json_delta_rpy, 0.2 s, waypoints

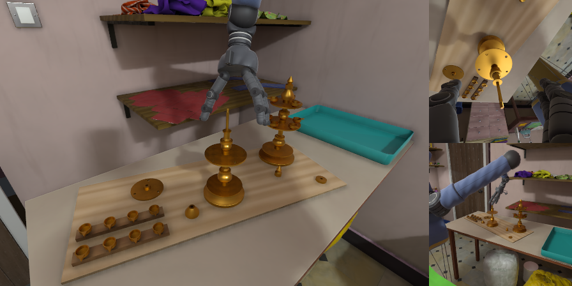R 698 -195 265, -32 32 -89, -91 -38 19, 152, tips 0 -92 177, 15 90 178, -15 91 178. Camera 282 136 478, 73 -48 -49, -55 -84 2

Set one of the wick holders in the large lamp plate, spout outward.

{"arm": {"position": {"x": 1.0, "y": -0.8, "z": 5.5}, "grip": 0.90, "thumb": {"thumb_x": 0.0, "thumb_y": 12.0, "thumb_z": 0.0}, "index": {"index_x": 0.0, "index_y": -12.5, "index_z": 0.1}, "middle": {"middle_x": 0.0, "middle_y": -12.1, "middle_z": 0.1}}}
